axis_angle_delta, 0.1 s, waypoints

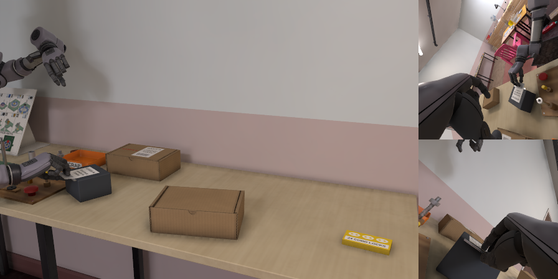R 359 -147 82, 66 38 -64, 56 32 77, 2, tips 15 39 124, 21 56 126, 5 56 125, -11 40 66, -27 38 59. L 332 127 335, 45 -18 -88, -5 97 -23, 41, tips 15 -8 118, 24 -84 120, 5 -44 74, -11 -40 66, -27 -38 59. Base. Camera 631 -1416 533, 15 95 -27, 99 -15 -1

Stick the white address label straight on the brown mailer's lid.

right position: 0.0 0.0 -0.1; rotation: -0.51 0.80 0.30 0.5; gripper: 0.0; thumb: 0.1 0.7 -0.2; index: -0.1 -0.8 -0.3; middle: 0.0 -0.5 -0.2; ring: 0.0 0.0 -0.2; little: 0.0 0.0 -0.2
left position: 0.0 0.0 0.0; rotation: 0.43 0.85 0.32 0.6; gripper: 4.0; thumb: 0.0 0.0 0.0; index: 0.0 0.0 0.0; middle: 0.0 0.0 0.1; ring: 0.0 0.0 0.0; little: 0.0 0.1 0.1
base: 0.0 0.0 0.0
